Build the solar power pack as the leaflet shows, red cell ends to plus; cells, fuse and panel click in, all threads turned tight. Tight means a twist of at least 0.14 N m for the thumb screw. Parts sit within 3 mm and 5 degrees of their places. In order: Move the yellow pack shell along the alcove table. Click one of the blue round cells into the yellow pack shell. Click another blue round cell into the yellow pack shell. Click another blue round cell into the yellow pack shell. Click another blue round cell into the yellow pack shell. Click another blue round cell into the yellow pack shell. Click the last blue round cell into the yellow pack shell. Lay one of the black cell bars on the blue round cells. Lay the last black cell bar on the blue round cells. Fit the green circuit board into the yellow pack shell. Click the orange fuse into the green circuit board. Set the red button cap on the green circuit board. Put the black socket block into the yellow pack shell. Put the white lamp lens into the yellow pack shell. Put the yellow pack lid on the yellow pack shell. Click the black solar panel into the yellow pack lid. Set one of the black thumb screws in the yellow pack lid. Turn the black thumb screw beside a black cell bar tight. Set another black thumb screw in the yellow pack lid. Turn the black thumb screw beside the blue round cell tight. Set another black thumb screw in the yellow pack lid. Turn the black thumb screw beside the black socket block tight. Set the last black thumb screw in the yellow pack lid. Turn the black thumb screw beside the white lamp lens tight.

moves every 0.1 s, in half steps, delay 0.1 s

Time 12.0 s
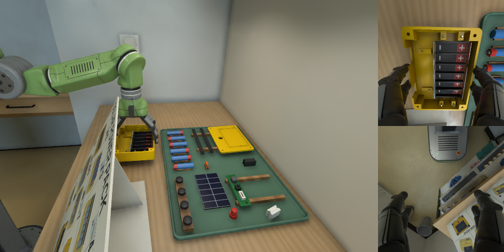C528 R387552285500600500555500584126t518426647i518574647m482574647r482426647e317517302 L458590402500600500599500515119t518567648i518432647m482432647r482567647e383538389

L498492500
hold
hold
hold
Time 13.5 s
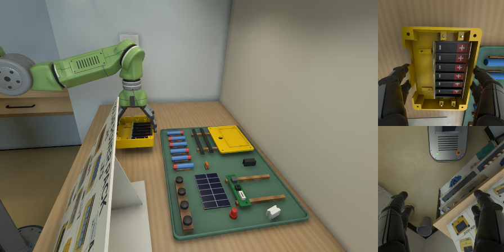C528 R387552285500600500555500584126t518426647i518574647m482574647r482426647e317517302 L455590419500600500599500517119t518567648i518432647m482432647r482567647e383537393

L491522529502498500500
L496526509
L496524499
L498516500
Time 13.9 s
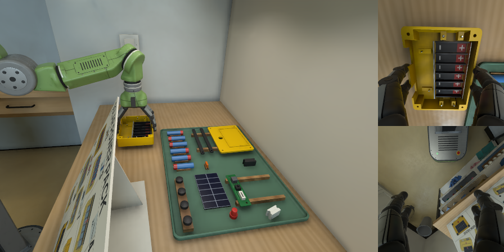C528 R387552285500600500555500584126t518426647i518574647m482574647r482426647e317517302 L453594426500600501598500518119t518567648i518432647m482432647r482567647e383538395

L498508500
hold
L496500499
hold
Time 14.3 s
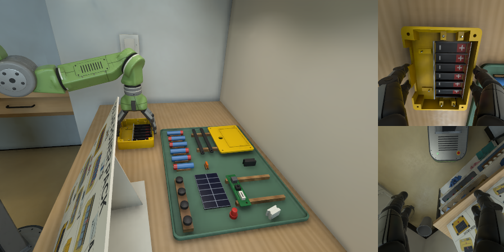C528 R387552285500600500555500584126t518426647i518574647m482574647r482426647e317517302 L453597426500600501598500518119t518567648i518432647m482432647r482567647e383539395

L496502499t500465502i500555499m500555499r500446499
Lt500488503i500519504m500519504r500482504
Lt500501500i500499500m500499500r500501500
Lt500501500i500499500
